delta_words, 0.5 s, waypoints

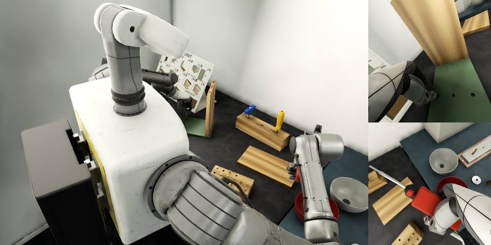R 401 789 732, -56 69 45, 74 66 -9, 0, tips 17 39 130, 23 56 131, 5 48 130, -11 56 129. L 15 932 1289, 10 99 -3, -97 9 -21, 0, tips 17 -41 134, 17 -62 136, 7 -47 74, -11 -45 66. Base. Camera 1736, 0 61 79, 100 0 0

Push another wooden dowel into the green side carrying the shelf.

R up 1 tipaway 0t492521493i499487495m500499500r500498499 L right 4 away 3 tipnear 5 tipleft 7t502496499i501503499m500500500r500500501 B500500500
